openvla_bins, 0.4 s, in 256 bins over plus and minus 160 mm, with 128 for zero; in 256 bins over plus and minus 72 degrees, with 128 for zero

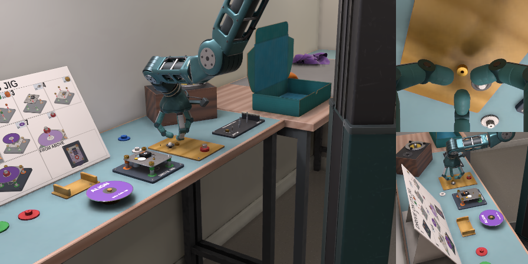R -66 20 1531, 3 94 33, -65 27 -71, 22, tips 0 -19 136, 17 10 136, -17 10 136. Base. Camera 543, -3 -95 -32

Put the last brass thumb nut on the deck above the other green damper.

129 144 133 128 128 128 38 128 128 128 128 128 128 128 128 128 128 128 128
